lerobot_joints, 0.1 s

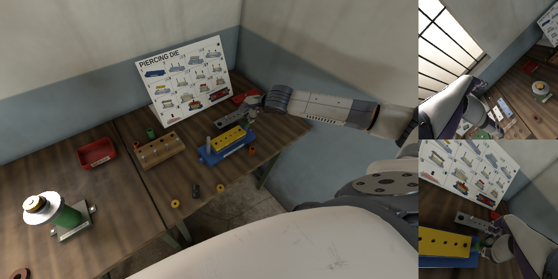R joints 34 74 -53 111 36 -52 59, 526 -388 966, 6 0 -100, 98 -16 6, 18, tips 15 29 124, 24 62 125, 6 63 125, -10 42 56, -22 42 51. L joints -1 87 58 103 92 -110 11, 358 514 1380, 0 0 -100, -100 0 0, 96, tips 15 12 123, 21 -106 124, 4 -106 125, -13 -107 122, -28 -104 102. Torso joints 810. Base. Head -24 53. Camera 118 -30 1512, 55 -24 -80, -41 -91 0
{"right_j1.pos": 34.0, "right_j2.pos": 73.8, "right_j3.pos": -53.4, "right_j4.pos": 111.4, "right_j5.pos": 36.1, "right_j6.pos": -52.5, "right_j7.pos": 59.4, "right_grip.pos": 19, "right_thumb_x.pos": 15.2, "right_thumb_y.pos": 29.3, "right_thumb_z.pos": 124.3, "right_index_x.pos": 23.7, "right_index_y.pos": 61.7, "right_index_z.pos": 124.6, "right_middle_x.pos": 6.3, "right_middle_y.pos": 63.3, "right_middle_z.pos": 125.5, "right_ring_x.pos": -10.1, "right_ring_y.pos": 42.4, "right_ring_z.pos": 56.1, "right_little_x.pos": -21.8, "right_little_y.pos": 42.0, "right_little_z.pos": 51.2, "left_j1.pos": -0.8, "left_j2.pos": 86.7, "left_j3.pos": 57.7, "left_j4.pos": 102.8, "left_j5.pos": 91.9, "left_j6.pos": -110.0, "left_j7.pos": 10.6, "left_grip.pos": 100, "left_thumb_x.pos": 15.0, "left_thumb_y.pos": 12.0, "left_thumb_z.pos": 123.1, "left_index_x.pos": 21.1, "left_index_y.pos": -105.7, "left_index_z.pos": 124.2, "left_middle_x.pos": 4.0, "left_middle_y.pos": -106.2, "left_middle_z.pos": 125.3, "left_ring_x.pos": -12.6, "left_ring_y.pos": -106.9, "left_ring_z.pos": 121.5, "left_little_x.pos": -28.2, "left_little_y.pos": -104.4, "left_little_z.pos": 102.2, "t1.pos": 809.6, "forward.pos": 0.0, "left.pos": 0.0, "turn_left.pos": 0.0, "pan.pos": -24.1, "tilt.pos": 53.3}

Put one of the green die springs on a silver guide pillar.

{"right_j1.pos": 31.1, "right_j2.pos": 71.6, "right_j3.pos": -54.3, "right_j4.pos": 108.6, "right_j5.pos": 31.6, "right_j6.pos": -49.6, "right_j7.pos": 61.3, "right_grip.pos": 3, "right_thumb_x.pos": 14.9, "right_thumb_y.pos": 41.6, "right_thumb_z.pos": 121.7, "right_index_x.pos": 23.3, "right_index_y.pos": 59.6, "right_index_z.pos": 124.0, "right_middle_x.pos": 6.0, "right_middle_y.pos": 54.7, "right_middle_z.pos": 121.9, "right_ring_x.pos": -10.2, "right_ring_y.pos": 42.6, "right_ring_z.pos": 55.8, "right_little_x.pos": -21.1, "right_little_y.pos": 41.5, "right_little_z.pos": 51.4, "left_j1.pos": -0.7, "left_j2.pos": 86.6, "left_j3.pos": 57.8, "left_j4.pos": 102.8, "left_j5.pos": 91.9, "left_j6.pos": -110.1, "left_j7.pos": 10.6, "left_grip.pos": 100, "left_thumb_x.pos": 15.0, "left_thumb_y.pos": 12.0, "left_thumb_z.pos": 123.1, "left_index_x.pos": 21.1, "left_index_y.pos": -105.7, "left_index_z.pos": 124.2, "left_middle_x.pos": 4.0, "left_middle_y.pos": -106.2, "left_middle_z.pos": 125.3, "left_ring_x.pos": -12.6, "left_ring_y.pos": -106.9, "left_ring_z.pos": 121.5, "left_little_x.pos": -28.2, "left_little_y.pos": -104.4, "left_little_z.pos": 102.2, "t1.pos": 809.7, "forward.pos": 0.0, "left.pos": 0.0, "turn_left.pos": 0.0, "pan.pos": -24.0, "tilt.pos": 53.3}
